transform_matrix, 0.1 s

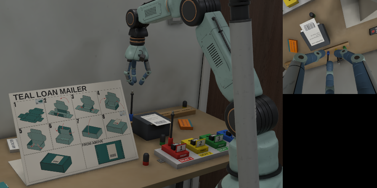R 495 -215 233, -1 0 -100, 97 25 -1, 26, tips 0 -21 147, 18 10 147, -18 10 147. Base. Camera -342 1221 702, 47 -83 -30, -86 -50 5
matrix: -0.247 0.969 -0.015 0.495 0.969 0.247 0.002 -0.215 0.005 -0.014 -1.000 0.233; gripper: 0.026; thumb: 0.000 -0.021 0.147; index: 0.018 0.010 0.147; middle: -0.018 0.010 0.147
base: 0.000 0.000 0.000

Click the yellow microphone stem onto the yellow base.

matrix: -0.443 0.897 -0.003 0.543 0.897 0.443 0.000 -0.235 0.002 -0.002 -1.000 0.224; gripper: 0.025; thumb: 0.000 -0.021 0.146; middle: -0.018 0.011 0.147
